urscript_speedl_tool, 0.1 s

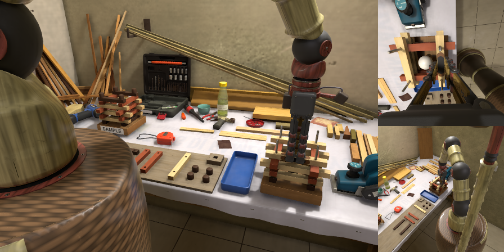R 277 365 636, 0 100 0, -40 0 -92, 19. Base. Camera 503, -1 40 92, 100 3 0

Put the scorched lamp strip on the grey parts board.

speedl(in_tool([0.001, -0.001, -0.024, 0.00, 0.00, 0.00]), a=5)
rq_move(255)
set_base([0.000, 0.000, 0.00])
